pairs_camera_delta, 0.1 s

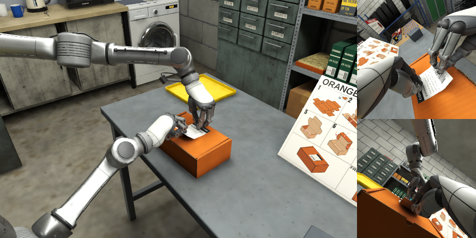R 9 39 950, 62 23 75, 46 -88 -11, 0, tips 17 42 133, 25 55 135, 7 55 135, -11 46 60. L 74 19 1002, 2 83 55, -66 -40 64, 0, tips 18 -45 134, 25 -55 135, 7 -53 134, -11 -45 65. Base. Camera 667, -3 -84 -55

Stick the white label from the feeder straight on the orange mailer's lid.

R: position x=+0 y=+0 z=+0 rotation rx=-0.1 ry=+0.0 rz=+0.0 thumb thumb_x=-5 thumb_y=+10 thumb_z=-3 index index_x=-2 index_y=-5 index_z=-2 middle middle_x=-1 middle_y=-5 middle_z=-3 ring ring_x=+0 ring_y=+0 ring_z=+1 | L: position x=-3 y=+6 z=+5 thumb thumb_x=+1 thumb_y=-6 thumb_z=-2 index index_x=-1 index_y=+4 index_z=-1 middle middle_x=+0 middle_y=+2 middle_z=-1 ring ring_x=+0 ring_y=+0 ring_z=+0 | base forward=+0 left=+0 turn_left=+0.0
